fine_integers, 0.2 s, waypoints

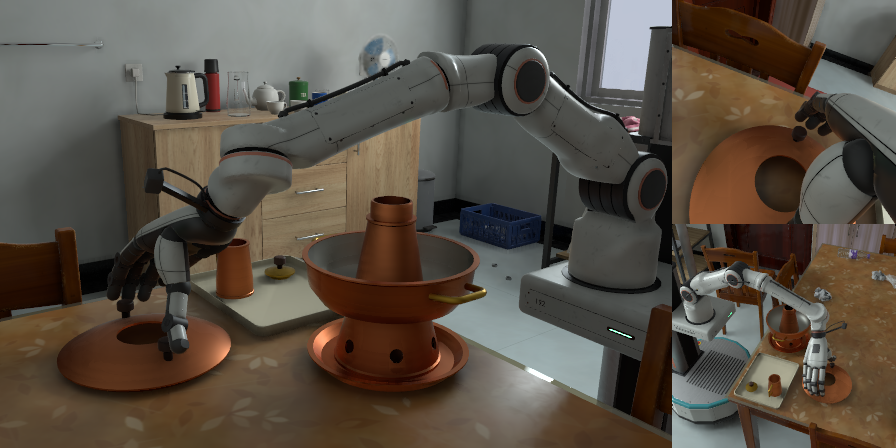R 876 -179 804, 34 2 -94, 2 -100 -1, 136, tips 21 -43 156, 30 175 157, 6 176 158, -18 176 154, -41 171 126. Base. Camera 1149 654 1181, -56 -79 -26, -82 58 1
87559,-17931,80382,-30783,-307,-5330,13630,2121,-4270,15610,2957,17484,15693,579,17575,15756,-1800,17580,15362,-4145,17097,12606,0,0,0

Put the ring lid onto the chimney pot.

87558,-17930,80189,-30788,-306,-5352,13630,2110,-4000,15864,2962,17373,15719,578,17613,15776,-1806,17532,15391,-4126,17149,12649,9,-13,0
